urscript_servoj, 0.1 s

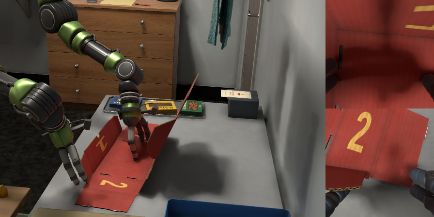R joints 31 -9 95 34 -99 33, 420 -328 841, 40 -3 -92, 30 -94 17, 73, tips 0 -46 145, 12 44 147, -12 45 147. L joints -28 18 56 39 -52 90, 540 -70 800, 25 1 -97, -7 -100 -3, 105, tips 0 62 145, 12 -60 147, -12 -60 146. Torso joints 753. Camera 769 -1384 1486, -11 92 -38, 99 14 3
servoj([0.5448, -0.1500, 1.6517, 0.5911, -1.7199, 0.5728]) # right
rq_move(108) # right
set_thumb([0.000, -0.046, 0.145]) # right
set_index([0.012, 0.044, 0.147]) # right
set_middle([-0.012, 0.045, 0.147]) # right
servoj([-0.4958, 0.3075, 0.9811, 0.6763, -0.8997, 1.5755]) # left
rq_move(42) # left
set_thumb([0.000, 0.062, 0.145]) # left
set_index([0.012, -0.060, 0.147]) # left
set_middle([-0.012, -0.060, 0.146]) # left
set_torso([0.753])

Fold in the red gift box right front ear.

servoj([0.4777, -0.0692, 1.5901, 0.6469, -1.6857, 0.7812]) # right
rq_move(107) # right
set_thumb([0.000, -0.045, 0.145]) # right
set_middle([-0.012, 0.044, 0.146]) # right
servoj([-0.4923, 0.3175, 0.9172, 0.7109, -0.8792, 1.5150]) # left
rq_move(72) # left
set_thumb([0.000, 0.051, 0.147]) # left
set_index([0.012, -0.061, 0.147]) # left
set_middle([-0.012, -0.031, 0.148]) # left
set_torso([0.752])
